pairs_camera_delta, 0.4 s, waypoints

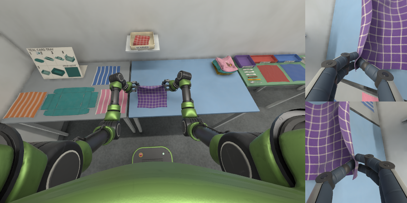R 99 -146 939, -53 -20 82, -2 -97 -25, 0, tips 0 -6 143, 12 6 145, -12 7 145. L -132 -136 933, 50 -23 83, 2 97 25, 0, tips 0 7 147, 12 -4 147, -12 -5 148. Base. Camera 1673, 0 -48 -88

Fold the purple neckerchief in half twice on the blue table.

R: position x=+0 y=-17 z=+21 rotation rx=+0.7 ry=+0.2 rz=+0.1 grip=+1 thumb thumb_x=+0 thumb_y=+1 thumb_z=-1 index index_x=+0 index_y=-2 index_z=-1 middle middle_x=+0 middle_y=-1 middle_z=+0 | L: position x=+0 y=-17 z=+21 rotation rx=+0.8 ry=-0.1 rz=+0.0 thumb thumb_x=+0 thumb_y=-10 thumb_z=-4 index index_x=+0 index_y=+6 index_z=-3 middle middle_x=+0 middle_y=+8 middle_z=-3 | base forward=+0 left=+0 turn_left=+0.0
